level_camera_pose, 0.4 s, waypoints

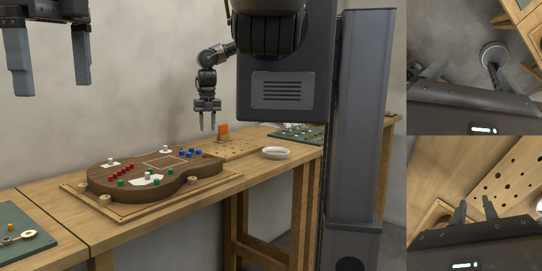R 14 330 1471, 0 100 -1, 99 0 17, 36. L -187 39 459, 0 100 0, 23 0 97, 110. Base. Camera 443, 0 24 97, 100 1 0
R504583618500600499599500517036 L453510365500600500523500597110 B500500500

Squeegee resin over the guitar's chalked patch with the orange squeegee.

R513583643500600500596500472036 B500500499
